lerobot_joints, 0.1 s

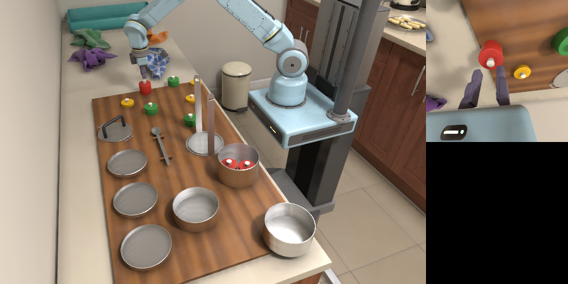R joints 30 44 6 84 -22 61 -38, 589 -256 941, 0 0 -100, 0 100 0, 27. Torso joints 527. Base. Camera 730 971 1544, -27 -74 -62, -94 34 0
{"j1.pos": 29.8, "j2.pos": 44.1, "j3.pos": 6.4, "j4.pos": 84.2, "j5.pos": -21.6, "j6.pos": 60.7, "j7.pos": -38.3, "grip.pos": 37, "t1.pos": 526.6, "forward.pos": 0.0, "left.pos": 0.0, "turn_left.pos": 0.0}

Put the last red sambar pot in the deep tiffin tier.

{"j1.pos": 29.7, "j2.pos": 44.5, "j3.pos": 6.3, "j4.pos": 84.4, "j5.pos": -21.5, "j6.pos": 60.0, "j7.pos": -37.9, "grip.pos": 37, "t1.pos": 526.6, "forward.pos": 0.0, "left.pos": 0.0, "turn_left.pos": 0.0}
